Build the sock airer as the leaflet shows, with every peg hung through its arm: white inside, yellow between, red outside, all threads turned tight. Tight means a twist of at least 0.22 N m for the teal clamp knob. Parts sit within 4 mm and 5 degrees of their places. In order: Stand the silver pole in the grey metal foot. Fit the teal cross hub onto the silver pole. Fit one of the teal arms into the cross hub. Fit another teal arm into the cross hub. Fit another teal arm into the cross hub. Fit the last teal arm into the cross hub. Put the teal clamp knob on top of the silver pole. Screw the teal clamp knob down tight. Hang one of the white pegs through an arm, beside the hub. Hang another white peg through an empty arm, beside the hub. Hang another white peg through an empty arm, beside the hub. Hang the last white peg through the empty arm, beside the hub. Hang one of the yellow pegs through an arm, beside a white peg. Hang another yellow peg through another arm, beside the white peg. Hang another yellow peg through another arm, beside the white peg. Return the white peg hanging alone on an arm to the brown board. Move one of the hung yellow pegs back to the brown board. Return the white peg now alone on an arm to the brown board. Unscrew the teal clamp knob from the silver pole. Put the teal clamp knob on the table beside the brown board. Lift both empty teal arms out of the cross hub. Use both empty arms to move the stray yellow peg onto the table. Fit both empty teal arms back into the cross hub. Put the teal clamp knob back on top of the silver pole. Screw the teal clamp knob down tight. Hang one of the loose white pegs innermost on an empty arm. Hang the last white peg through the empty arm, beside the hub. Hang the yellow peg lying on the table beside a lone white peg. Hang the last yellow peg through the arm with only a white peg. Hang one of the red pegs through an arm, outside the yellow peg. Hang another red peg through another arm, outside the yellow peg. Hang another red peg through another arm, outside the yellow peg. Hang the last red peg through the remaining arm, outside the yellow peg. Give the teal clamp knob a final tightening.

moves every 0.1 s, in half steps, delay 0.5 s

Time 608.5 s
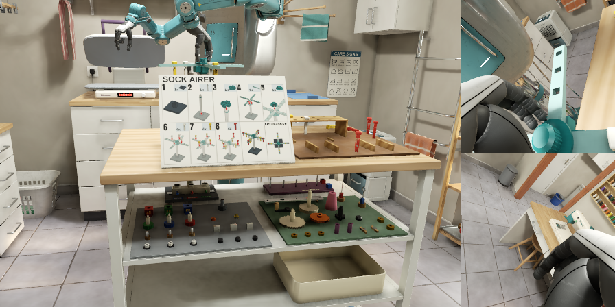C516 R362496713497600496441495420027t515518624i515576625m506544575e396476800 L470506616500600500457500410048t515485625i524422625m506422625e522445613

L500498500501404502500
L500498500499404503500
L502502499500406500500e562466509
L500500500500418500500
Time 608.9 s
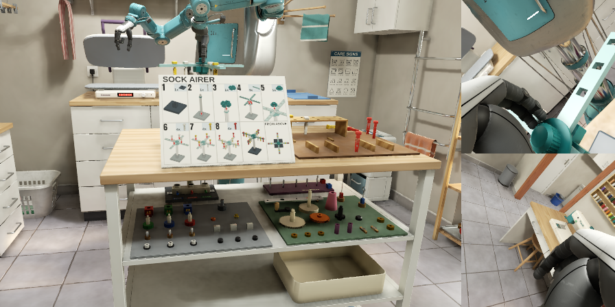C516 R362496713497600496441495420027t515518624i515576625m506544575e396476800 L471506616500600499520499402048t515485625i524422625m506422625e538445609

L498500501501430502500e519446511
L498498501501438502500t500496500i500502500m500502500
L501498502500440500500t500493500i500505500m500505500e501458509
L501500502500442500500e507492503
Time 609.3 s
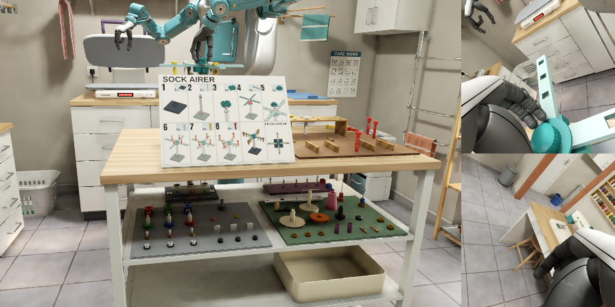C516 R362496713497600496441495420027t515518624i515576625m506544575e396475800 L471506616501600500578499438048t515485625i524422625m506422625e555441609

L500500500500444500500t500495500i500504500m500505500e508520497
L499500498500452500500t500495500i500504500m500505500
L499500498498462501500i500504500m500505500
L499500498498478501500t500495500i500504500m500505500
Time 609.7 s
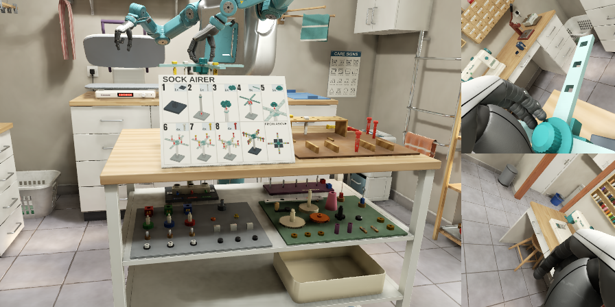C516 R362496713497600496441495420027t515518624i515576625m506544575e396476800 L470506616500600500599500487047t515484625i524422625m506422625e560430612

Lt500495500i500504500m500505500
L500500500t500500499i500504500m500505500
L500500500502506499500t500497499i500499500m500501500
L500500500502520499500t500492498i500501500m500502499
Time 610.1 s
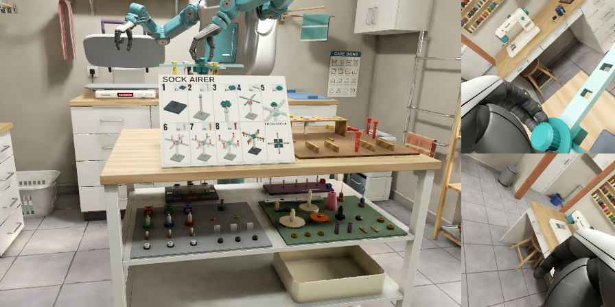C516 R362496713497600496441495420027t515518624i515576625m506544575e396476800 L471506616501600500597499525034t515477625i524428625m506428625e561432612

L500500500500534500500t501485497i499503499m500503498e508500502
L500500500500550500500t501485497i499506499m500505498e510504501
L500500500500560500500t500487497i499507499m500506498e506514498
L499500498500564500500i499508498e504534495
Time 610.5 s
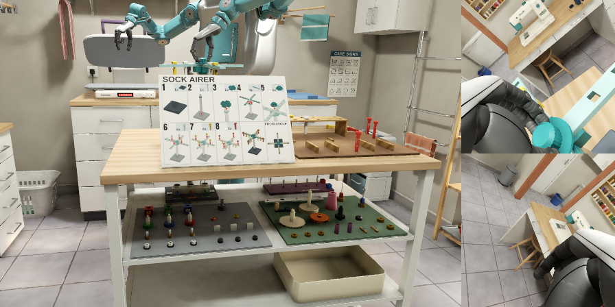C516 R362496713497600496441495420027t515518624i515576625m506544575e396476800 L471506616500600500594500535027t515475625i524432625m506433626e561433611

L500500500500568500500e497554492
L500500500500574500500
L500500500501576502500
L499500503501578502500
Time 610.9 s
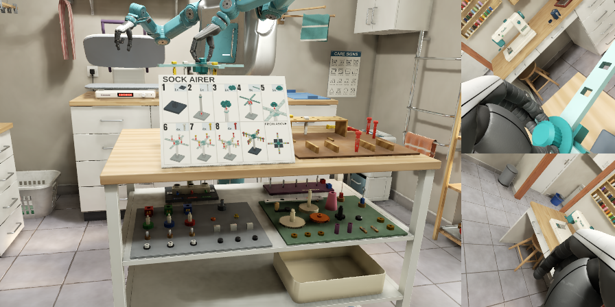C516 R362496713497600496441495420027t515518624i515576625m506544575e396476800 L471506616501600500599499512025t516472624i523431625m506433625e562433612

L499500503500578500500
L498500501500568500500e443514495
L498500501500552500500
L500498500500532500500t498488497
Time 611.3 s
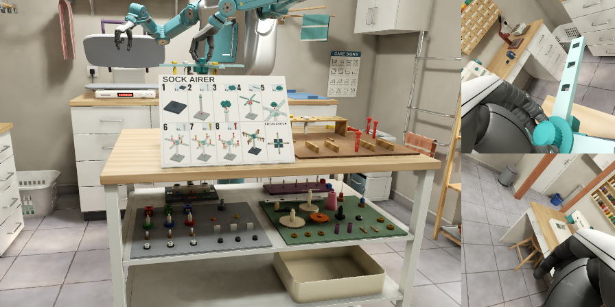C516 R362496713497600496441495420027t515518624i515576625m506544575e396476800 L471506615501600500594499465025t517472624i523431625m506434625e561441610

L501498502500514500500
hold
hold
L500500500
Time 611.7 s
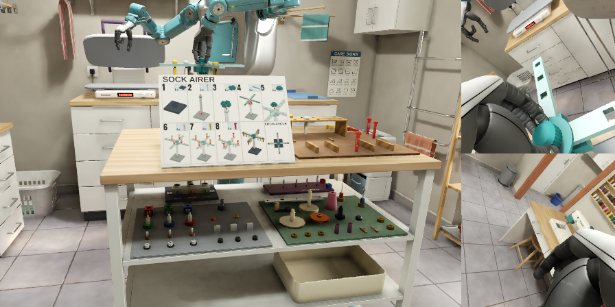C516 R362496713497600496441495420027t515518624i515576625m506544575e396476800 L470506616500600500562500422025t517472624i523431625m506434625e551446609

L500500500500504500500t499484495i500509498m500508497
L500500500500518500500t500475491i499513496m500512495
L500500500500532500500t501472490i499515496m500513495
L500500500500540500500t501472489i498516495m500515494
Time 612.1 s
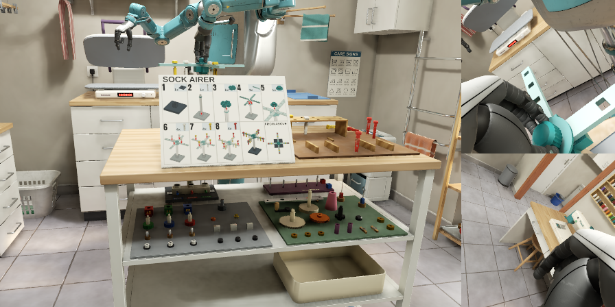C516 R362496713497600496441495420027t515518624i515576625m506544575e396476800 L471506616500600500550500414025t516472624i523431625m506433625e547447609

L500498500500544500500
L500498500500544500500
L500498500500544500500e456496506
L500498500500544500500
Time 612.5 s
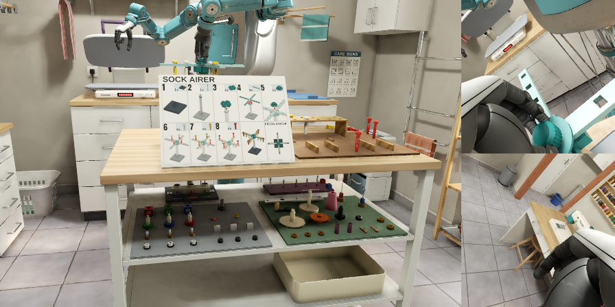C516 R362496713497600496441495420027t515518624i515576625m506544575e396476800 L471506616500600500543500410024t515471624i524431625m506434625e546448609

L500498500497546499500
L501498502499546498500
L501498502500544500500
L500498500500544500500
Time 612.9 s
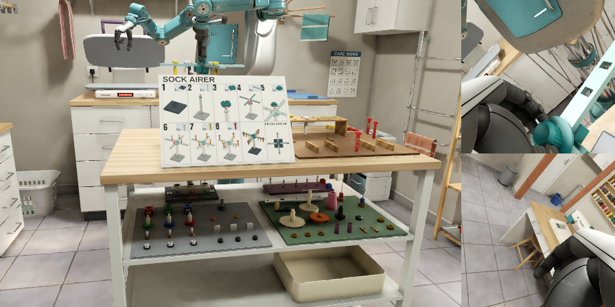C516 R362496713497600496441495420027t515518624i515576625m506544575e396476800 L470506616500600501513501401023t515471624i524432625m507434625e538449609

L500498500500546500500e462492511
L501498502499546498500
L501498502499544498500
L500498500500542500500
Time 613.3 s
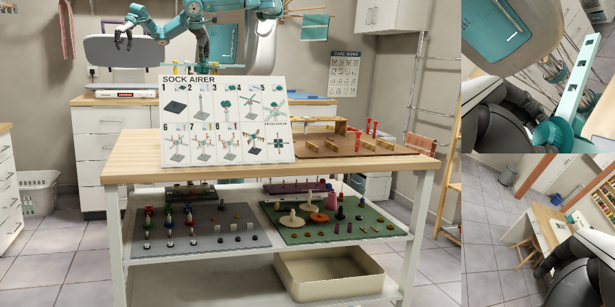C516 R362496713497600496441495420027t515518624i515576625m506544575e396476800 L471506616500600500481500402023t516471624i524432625m507434625e529449611

L502498499500538500500
Lt495472489m499512495
L502498499499508498500
hold
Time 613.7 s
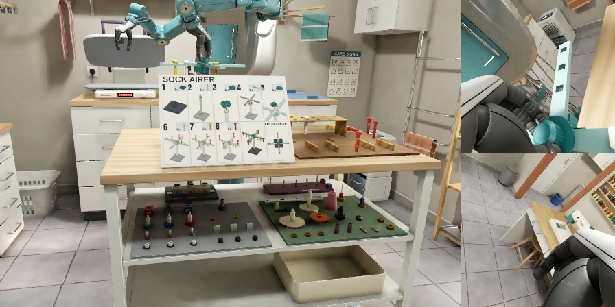C516 R362496713497600496441495420027t515518624i515576625m506544575e396476800 L470506616500600500450500413023t519471624i524431625m507435625e522448613

Lt493472489
Lt495473490m500511495
Lt496487496i499508498m500505498
Lt501500500i500499500m501500500
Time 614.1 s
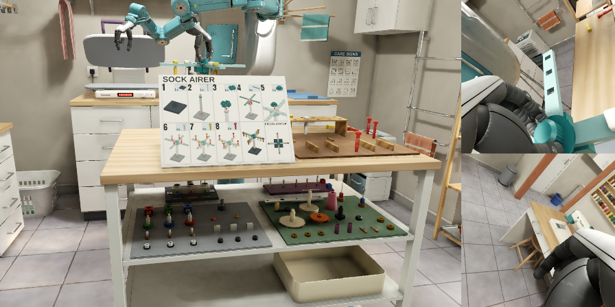C516 R362496713497600496441495420027t515518624i515576625m506544575e396476800 L470506616500600500434500425023t521471624i524431625m506436625e518448615

Lt500501500m500499500
Lt500501500i500499500m500498500
Lt499502500i500498500m500497500
Lt499503500i500497500m500496500
Lt496506500i500495500m500494500
Lt495504500i500497500
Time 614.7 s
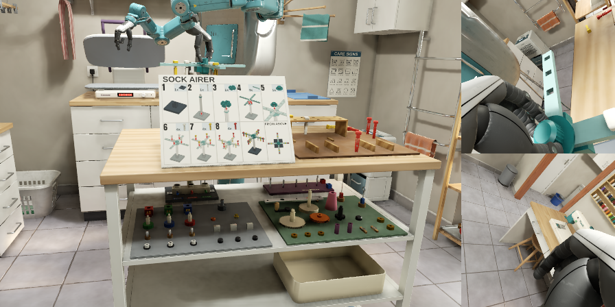C516 R362496713497600496441495420027t515518624i515576625m506544575e396476800 L470506616500600500434500425024t521472624i523430625m505436625e518448615

Li501500500m501497500
Lt497501500i500503500
Lt498500500i500503500
hold
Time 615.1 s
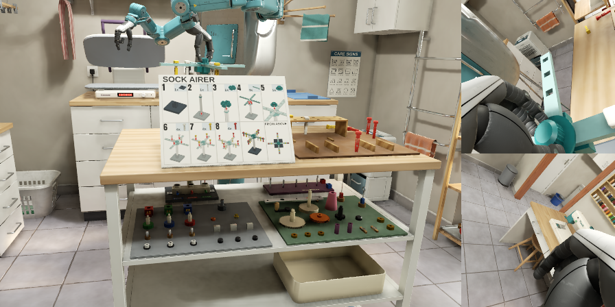C516 R362496713497600496441495420027t515518624i515576625m506544575e396476800 L471506616500600500434500425030t522475624i523427625m506433625e518448615

hold
hold
hold
Lt499497500i500503500m500503500
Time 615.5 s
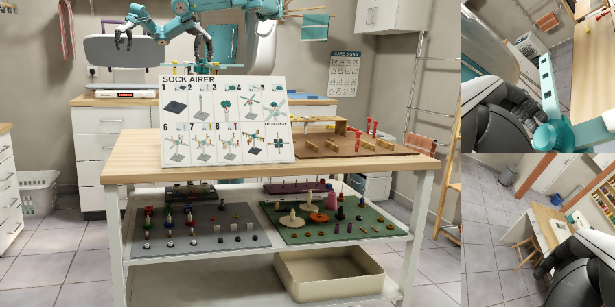C516 R362496713497600496441495420027t515518624i515576625m506544575e396476800 L471506616500600500433500425037t517479624i524426625m506428625e518448615

Lt499495500i500505500m500505500
Li500505500
Lt500495500i500505500m500505500
Lt500501500i500505500m500499500
Li500505500m500499500
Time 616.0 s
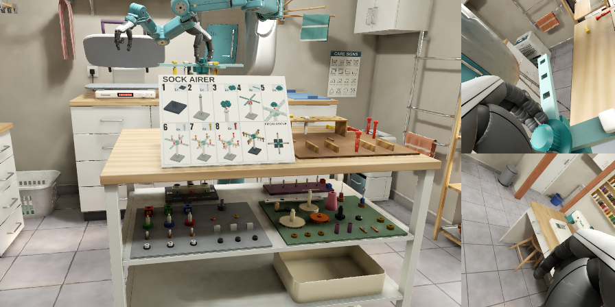C516 R362496713497600496441495420027t515518624i515576625m506544575e396476800 L471506616500600500433500425036t516479624i524427625m507428625e518448615

Lt501491498i500503499m500504499
Lt502479495i499506498m499509497
hold
Lt502480494i499508497m499509496
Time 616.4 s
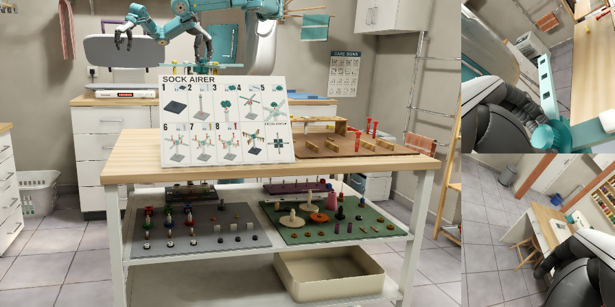C516 R362496713497600496441495420027t515518624i515576625m506544575e396476800 L471506616500600500433500425028t515475625i524433626m507432626e518448615

Lt502479493i499510497m500511496
Lt502478493i498511497m500512496
Li498511497
Lt502477493m500513496
L500500500500510500500t502476492
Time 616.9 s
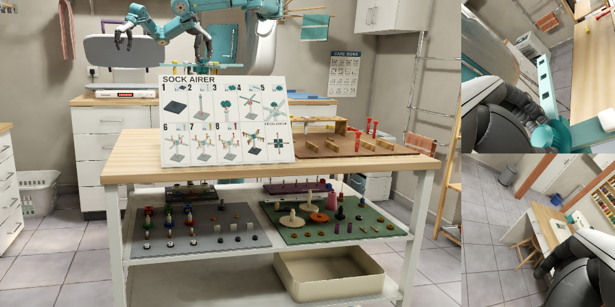C516 R362496713497600496441495420027t515518624i515576625m506544575e396476800 L471506616500600500433500425024t515473624i524434625m506432625e518448615

L498500501500526500500i498512496m500513495e486482507
L498500501500538500500t501475491e485474510
L499500503500542500500t501474491m499513495
L500500500500542500500t500473490i498513496m499514495
L500500500500542500500t498471489i498515495m499514494
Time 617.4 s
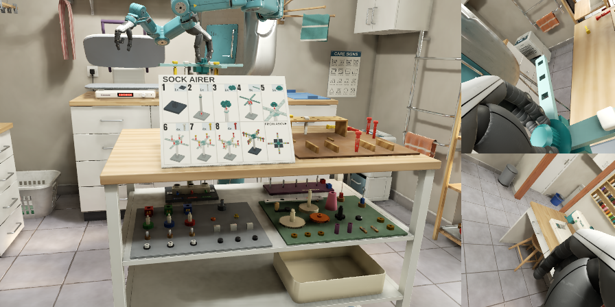C516 R362496713497600496441495420027t515518624i515576625m506544575e396476800 L471506616500600500433500426024t515473624i524435625m506433625e518448615

L500500500500542500500t496471489e490480507
L500500500500540500500t493471489m500512495e489470509
L502500499500530500500
L502500499500516500500t490472489
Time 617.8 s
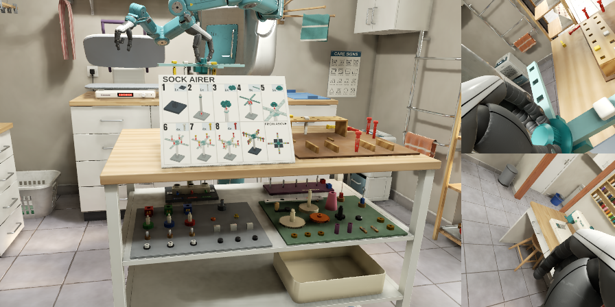C516 R362496713497600496441495420027t515518624i515576625m506544575e396476800 L470506616500600500416500446023t519472624i523434625m506434625e514445616

hold
Lt488472489
hold
Lt492479493i500511497m501508497
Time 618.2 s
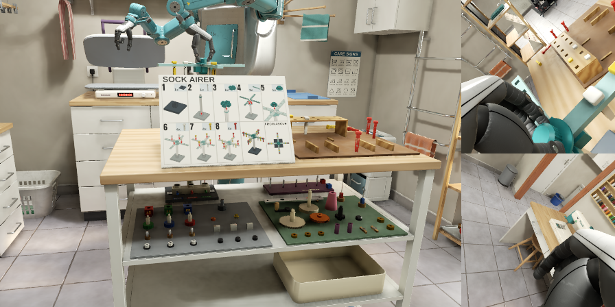C516 R362496713497600496441495420027t515518624i515576625m506544575e396476800 L470506616500600500404500471022t523472624i523434625m505436624e512441618

Lt497494498i500503499m500502499
Lt500501500i500499500m500499500
Lt500501500i499499500m500499500
Lt500502500i499498500m500498500
